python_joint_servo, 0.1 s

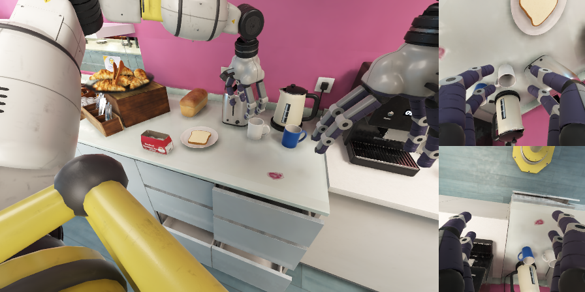R joints 118 11 -94 79 -63 97 131, 675 0 1177, 0 0 -100, -46 89 0, 202, tips 29 -117 235, 29 116 235, -29 116 235, -29 -116 235. L joints -44 141 43 87 -65 72 102, 815 467 1099, 21 7 -97, 35 93 14, 91, tips 29 58 234, 29 -58 235, -29 -58 235, -29 58 235. Torso joints 591. Camera 137 56 1469, 61 51 -61, 64 -77 0
right.servo_j([2.059, 0.196, -1.647, 1.373, -1.105, 1.687, 2.282])
right.gripper.move(0.202)
right.move_thumb(0.029, -0.117, 0.235)
right.move_index(0.029, 0.116, 0.235)
right.move_middle(-0.029, 0.116, 0.235)
right.move_ring(-0.029, -0.116, 0.235)
left.servo_j([-0.768, 2.461, 0.756, 1.526, -1.138, 1.254, 1.779])
left.gripper.move(0.091)
left.move_thumb(0.029, 0.058, 0.234)
left.move_index(0.029, -0.058, 0.235)
left.move_middle(-0.029, -0.058, 0.235)
left.move_ring(-0.029, 0.058, 0.235)
torso.move(0.591)

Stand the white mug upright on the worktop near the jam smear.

right.servo_j([2.059, 0.198, -1.646, 1.374, -1.105, 1.686, 2.282])
left.servo_j([-0.820, 2.476, 0.796, 1.501, -1.190, 1.233, 1.975])
left.move_thumb(0.029, 0.058, 0.235)
